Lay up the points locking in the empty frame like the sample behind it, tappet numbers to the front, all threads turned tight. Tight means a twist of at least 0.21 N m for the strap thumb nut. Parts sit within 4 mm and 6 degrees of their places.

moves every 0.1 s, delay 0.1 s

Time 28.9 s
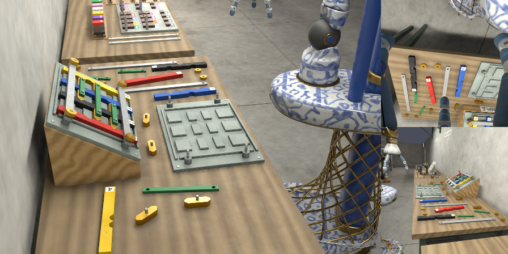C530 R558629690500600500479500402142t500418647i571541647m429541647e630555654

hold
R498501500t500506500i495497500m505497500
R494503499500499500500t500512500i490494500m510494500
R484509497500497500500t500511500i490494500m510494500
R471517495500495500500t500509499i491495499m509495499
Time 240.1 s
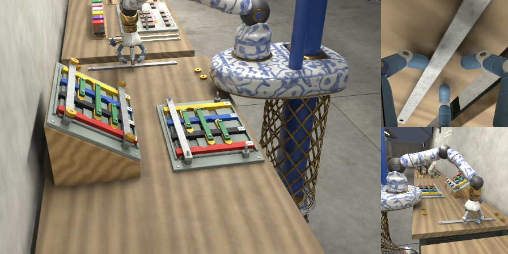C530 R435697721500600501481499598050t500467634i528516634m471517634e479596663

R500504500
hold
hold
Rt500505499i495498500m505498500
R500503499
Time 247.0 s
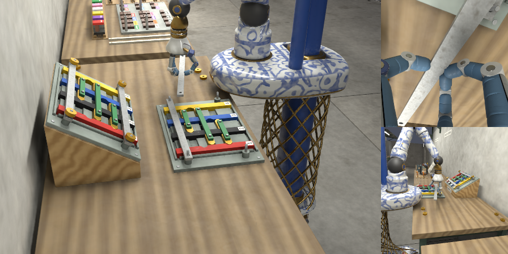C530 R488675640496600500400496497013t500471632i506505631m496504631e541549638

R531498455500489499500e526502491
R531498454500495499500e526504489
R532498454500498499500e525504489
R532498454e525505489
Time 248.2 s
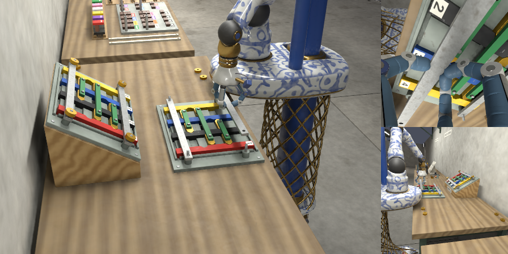C530 R525678583495600500402495483012t500471632i506505631m496504631e572558622

Re499503497
hold
R500498500
R500498500
hold
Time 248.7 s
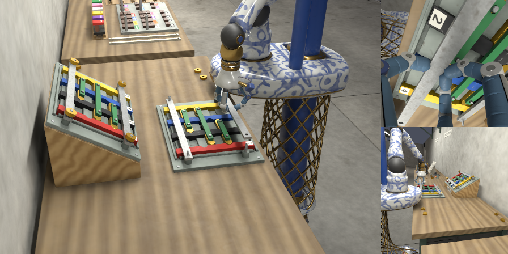C530 R526679581496600499402496483012t500471632i506505631m496504631e573560620

R499500500
R499503500501500501500
R499504500
R500504500501499501500
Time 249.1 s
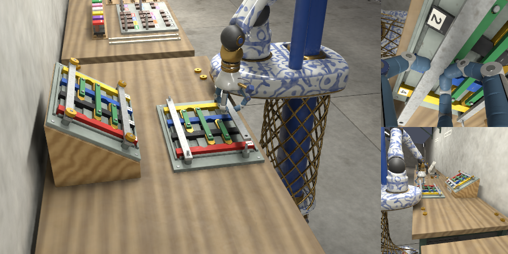C530 R526681581495600500402495483012t500471632i506505631m496504631e573560619

R499504501
R500503500500500501500
R500503500
R500503501
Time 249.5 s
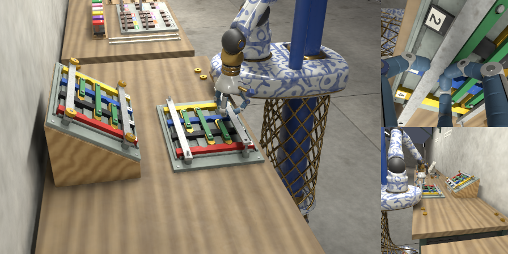C530 R526683581493600500402493482012t500471632i506505631m496504631e574562617

R499502501
hold
R500500499
hold
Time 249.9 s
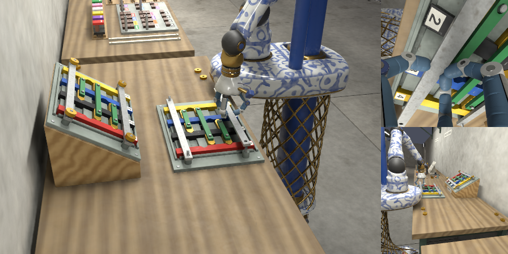C530 R526684581493600500402493483012t500471632i506504631m496504631e574563617

R501501499
R502501500
R501500502
R500500502
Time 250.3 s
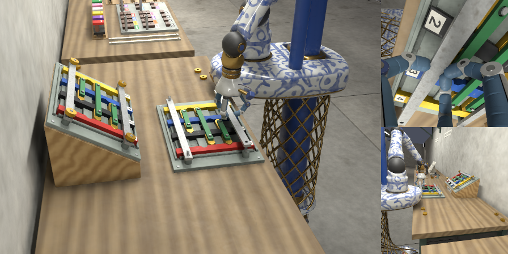C530 R526685581493600500402493483012t500471632i506504631m496504631e574563616

R499502501
R499503501500499501500
R500503501500500503500
R500503501499500504500
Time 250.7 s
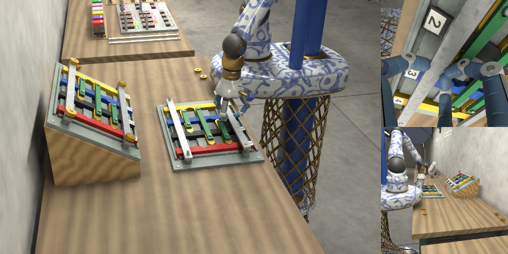C530 R526687581491600500402491482012t500471632i506504631m496504631e574564615

R500503501499500504500
R500503501499500504500
R501503501499500503500
R501504501500500503500
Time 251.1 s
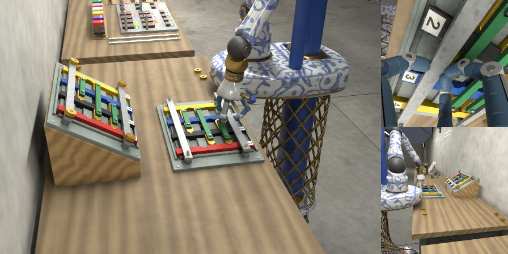C530 R526688581485599498403485482012t500472631i506505631m496504631e577565616

R501506501500500502500
hold
R500505501
Rt500512496
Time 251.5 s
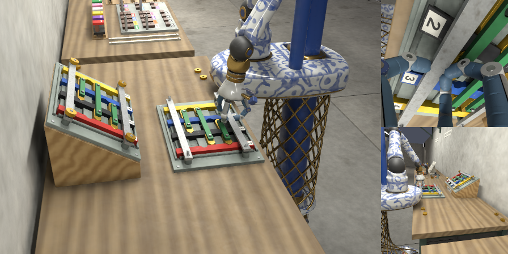C530 R526688581484599498403484483012t500472630i506505631m496505631e578565616

R500498500500500500500
R500498500500500499500
Rt500513494
hold
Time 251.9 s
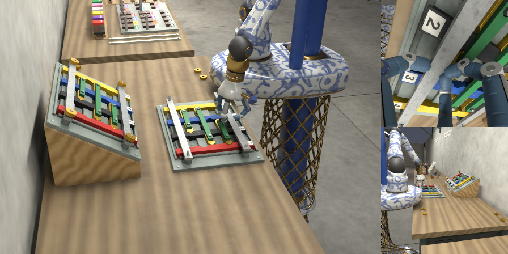C530 R526688581485599498403485483012t500472631i506505631m496504631e577565616

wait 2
R500500501
R500500502500500502500
R501499502500500505500
R501500502499499506500
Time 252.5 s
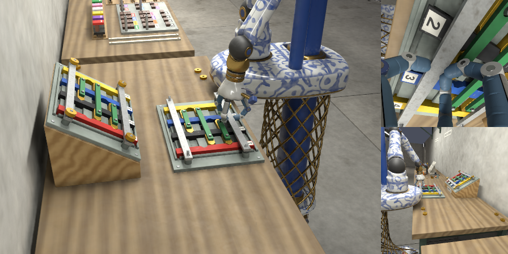C530 R526688581483598498403482483012t500472631i506505631m496504631e580565616

R500503502
R500505502500500502500
R500506502
hold
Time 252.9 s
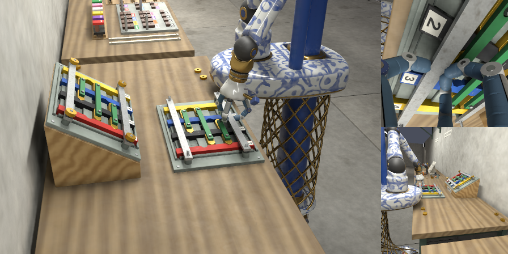C530 R526688581478597497404478482012t500473630i506505631m496505631e582565617

Rt500512496
hold
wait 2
R500502502500500501500
R500500502500500502500
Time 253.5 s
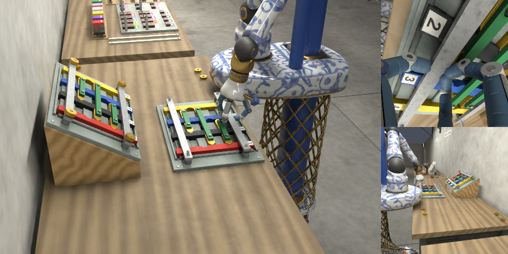C530 R526688581478597497404477483012t500473630i507505631m496505631e582566617

hold
R500503501
R499505501
R499507502
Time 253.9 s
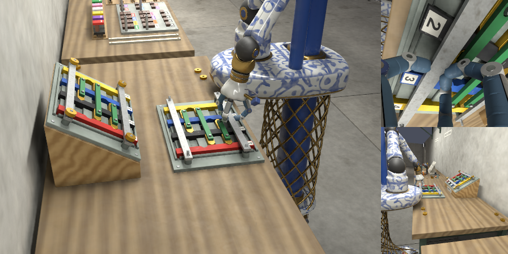C530 R526688581476597497404476483012t500473630i507505631m496505631e583566617

R500507502
R500507502
hold
hold
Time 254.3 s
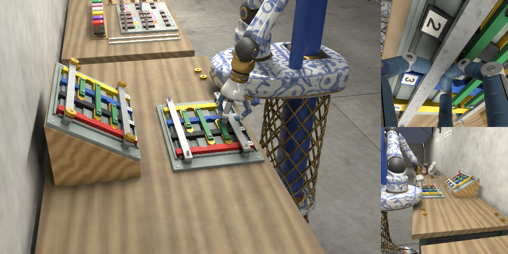C530 R526689581477597497404476483012t500473629i507505631m496505631e582566616

hold
R499505501
Re492499497
Re489497498
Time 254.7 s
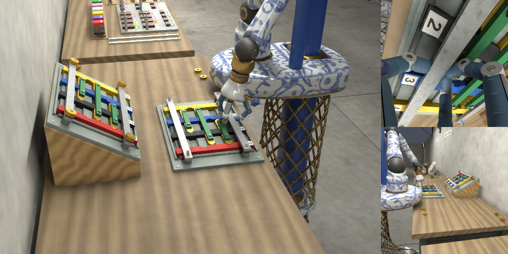C530 R526689581477597497404476483012t500473629i507505631m496505631e582566616

R499503501500499502500
R500500501500500504500
R500499501499500504500
R500499502499500503500
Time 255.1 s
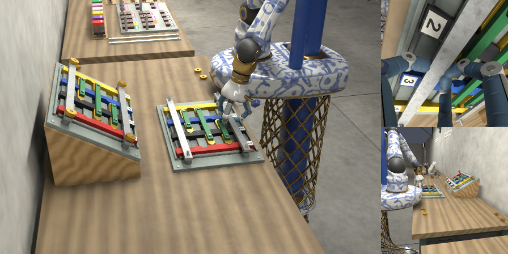C530 R526689581473596497405473483011t500472631i506504631m496504631e582566617

R500501502499500503500t500514494
R500502502
R500503502
hold
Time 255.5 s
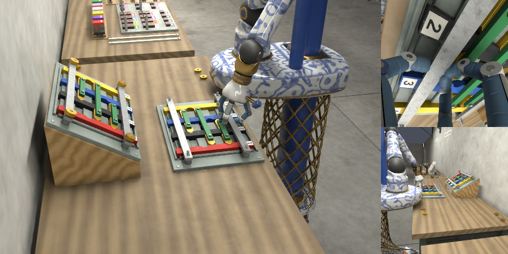C530 R526690581471596496406471483011t500472631i507504631m496504631e583566616

hold
hold
R500501502500500501500e496499500
Re492497501
R499503502t500508496i489493490m511493490
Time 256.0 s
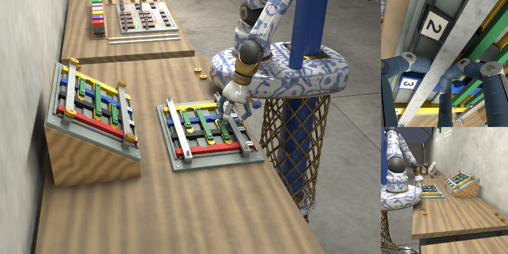C530 R526690581471595496406470483011t500472631i507504631m496504631e582565617

Rt500501500i498499499m502498499
Rt500500501i501500500m499500500
Rt500499503i501500500
R500500501t500499504i501500499m498500499
